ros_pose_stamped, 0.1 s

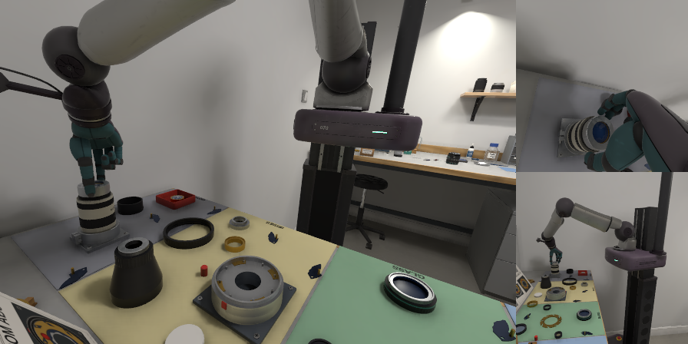R 403 -451 118, 8 9 -99, -70 -70 -12, 62, tips 15 9 124, 24 85 126, 6 85 125, -10 40 66, -22 40 59. Base. Camera 727 -28 281, -93 -26 -26, -28 96 6
pose: {position: {x: 0.4026, y: -0.4514, z: 0.1176}, orientation: {x: -0.922, y: 0.382, z: -0.021, w: 0.057}}
gripper: {position: 0.0615}
thumb: {thumb_x: 0.0152, thumb_y: 0.0086, thumb_z: 0.1243}
index: {index_x: 0.0235, index_y: 0.0851, index_z: 0.1255}
middle: {middle_x: 0.0059, middle_y: 0.0852, middle_z: 0.1252}
ring: {ring_x: -0.0097, ring_y: 0.0404, ring_z: 0.0658}
little: {little_x: -0.0217, little_y: 0.0398, little_z: 0.0586}
base: {forward: 0.0000, left: 0.0000, turn_left: 0.000}

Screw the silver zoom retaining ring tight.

pose: {position: {x: 0.4012, y: -0.4496, z: 0.1180}, orientation: {x: -0.997, y: 0.060, z: -0.002, w: 0.055}}
gripper: {position: 0.0613}
thumb: {thumb_x: 0.0154, thumb_y: 0.0082, thumb_z: 0.1243}
index: {index_x: 0.0235, index_y: 0.0855, index_z: 0.1254}
middle: {middle_x: 0.0059, middle_y: 0.0851, middle_z: 0.1252}
ring: {ring_x: -0.0098, ring_y: 0.0403, ring_z: 0.0660}
little: {little_x: -0.0209, little_y: 0.0398, little_z: 0.0590}
